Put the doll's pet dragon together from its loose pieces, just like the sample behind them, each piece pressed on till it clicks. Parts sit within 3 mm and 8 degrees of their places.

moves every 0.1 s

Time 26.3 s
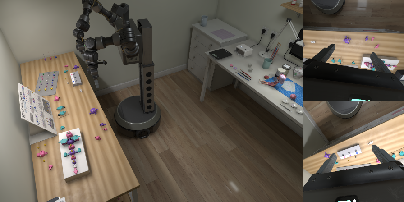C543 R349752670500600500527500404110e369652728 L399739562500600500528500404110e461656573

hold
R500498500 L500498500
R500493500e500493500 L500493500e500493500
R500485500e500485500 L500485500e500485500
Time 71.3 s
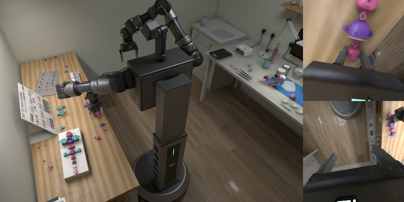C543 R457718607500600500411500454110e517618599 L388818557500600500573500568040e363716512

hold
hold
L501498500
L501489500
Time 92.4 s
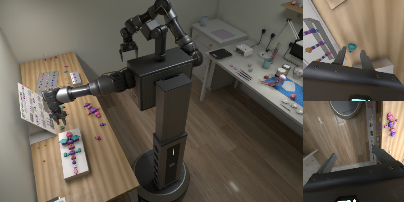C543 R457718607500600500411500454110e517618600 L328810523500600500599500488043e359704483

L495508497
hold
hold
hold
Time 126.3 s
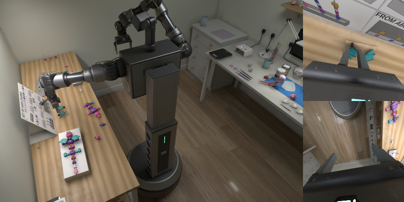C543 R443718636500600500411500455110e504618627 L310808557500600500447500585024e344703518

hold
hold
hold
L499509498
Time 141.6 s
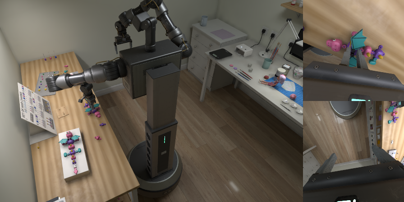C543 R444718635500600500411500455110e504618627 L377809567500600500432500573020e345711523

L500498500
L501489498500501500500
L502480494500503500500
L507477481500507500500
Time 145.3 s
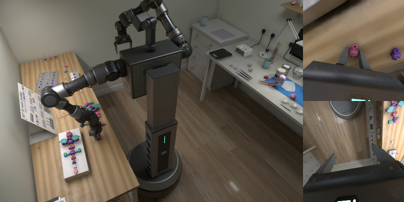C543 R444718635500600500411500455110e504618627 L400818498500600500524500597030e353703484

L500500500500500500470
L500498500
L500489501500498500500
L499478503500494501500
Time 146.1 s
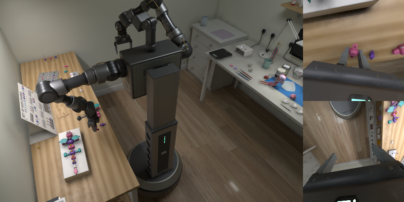C543 R444718635500600500411500455110e504618627 L394804510500600501493499600028e353691480

L477490547499467500500
L475494549499463501500
L476496548499461500500
L477498549499460500500
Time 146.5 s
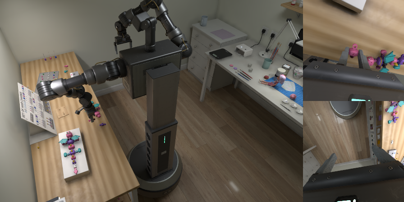C543 R444718635500600500411500455110e504618627 L384801530500600500443500582028e350696488

L477499550499458500500
L477499549499457500500
L476500549500456501500
L477500549500457501500e494510538
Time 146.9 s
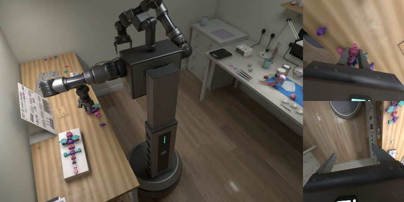C543 R444718635500600500411500455110e504618627 L374801551500600500406500534028e346703502

L477501549500458500500e495508538
L477501549500459500500e497508537
L477502548500461501500e499510537
L477503550500462501500e500509538
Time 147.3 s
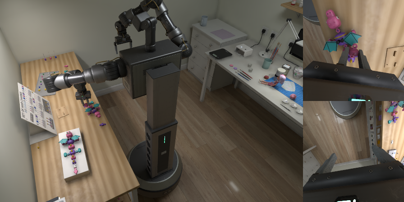C543 R444718635500600500411500455110e504618627 L366802569500600500401500483028e345707518

L477505549500466500500e502510538
L478507547501470500500e504510537
L481512541501475501500e505510533
L484515534500480501500
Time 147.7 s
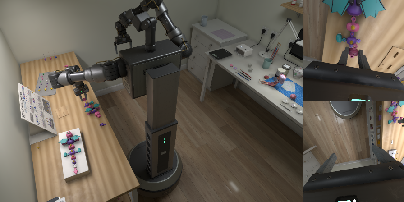C543 R444718635500600500411500455110e504618627 L356806590501600500421500439028e346711534

L490516522500487501500
L495514511500492501500
L498509503
L500504500501499500500
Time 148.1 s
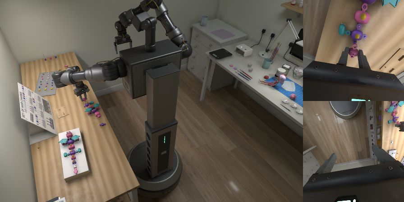C543 R444718635500600500411500455110e504618627 L354811594500600500428500431028e348715541

hold
hold
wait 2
L501504501500501500500
L501509501500502500500
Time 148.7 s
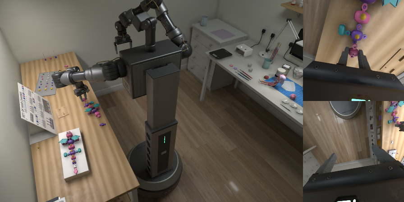C543 R444718635500600500411500455110e504618627 L354812594500600500427500431028e348715540

L501511500
L500510500
L500507500
L500505500
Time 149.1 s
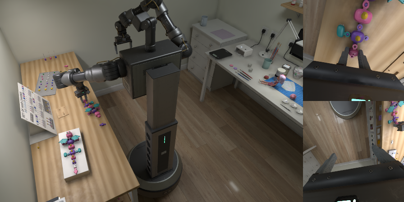C543 R444718635500600500411500455110e504618627 L354816595500600500427500432028e349717541

L500504500
L500503500
L501503500
L501505500
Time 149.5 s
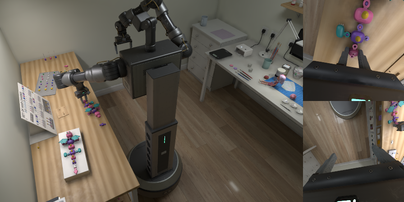C543 R444718635500600500411500455110e504618627 L354817595500600500427500432028e349718542

L501508500
L501510499
L500509499
hold
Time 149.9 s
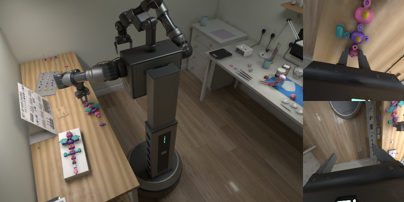C543 R444718635500600500411500455110e504618627 L354818595500600500427500432028e350719542

L500506499
L500503499
L500501499
L500499499
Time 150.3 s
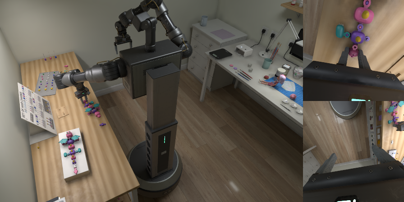C543 R444718635500600500411500455110e504619627 L354818595500600501427500432028e349719541

hold
L501499500
hold
hold
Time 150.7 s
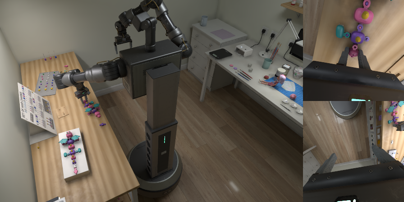C543 R444718635500600500411500455110e504618627 L354817594500600500427500432028e349719541

L500494500
L500488500
L500486500
L500488500
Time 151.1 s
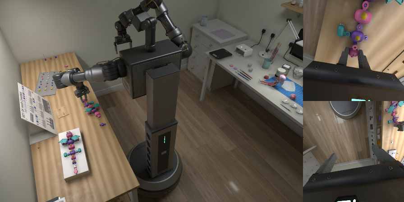C543 R444718635500600500411500455110e504618627 L354814594500600500427500432028e349717541

L500492500
hold
hold
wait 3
L501500499
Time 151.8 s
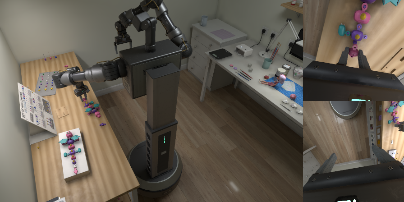C543 R444718635500600500411500455110e504618627 L354812594500600500427500432028e348716540

hold
hold
hold
L500500500505500506500
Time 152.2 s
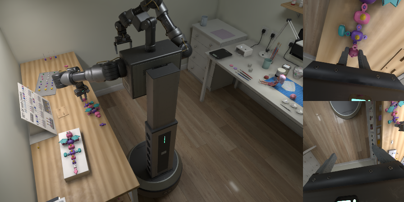C543 R444718635500600500411500455110e504618627 L354812594499600501427500432028e348716540

L500500500510500510500
L500506500509500508500
L500512500
L500513500
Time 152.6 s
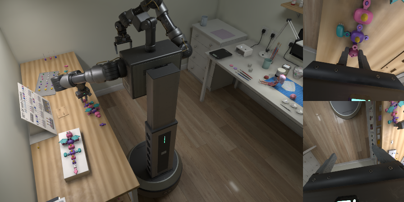C543 R444718635500600500411500455110e504618627 L354814594490599510427500432028e348717534

L500509501
L500505501
L501503500
L501503499
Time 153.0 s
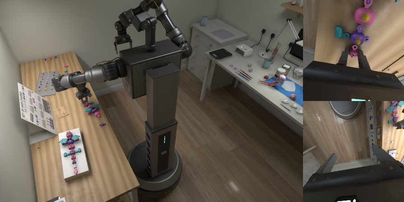C543 R444718635500600500411500455110e504618627 L354817594490599510427500432028e349719535

L500504500
L500506500
L500508500
L500508500
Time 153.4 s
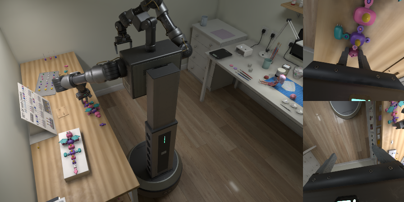C543 R444718635500600500411500455110e504618627 L354819594490599511427500432028e349720535

hold
L500504500
L500501500e499497501
L500498500e498495501
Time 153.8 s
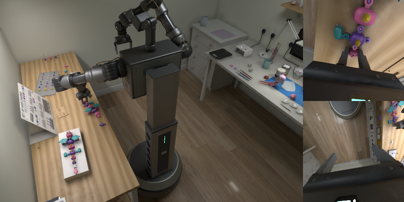C543 R444718635500600500411500455110e504619627 L354819594490599511427500432028e349719535

L500496500
hold
hold
hold
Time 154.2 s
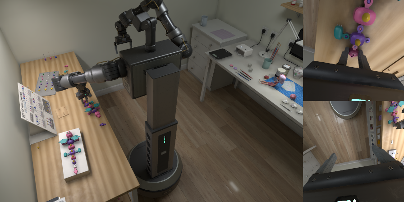C543 R444718635500600500411500455110e504619627 L354818595490599511427500432028e348718535

hold
L501501500
L501503500
hold
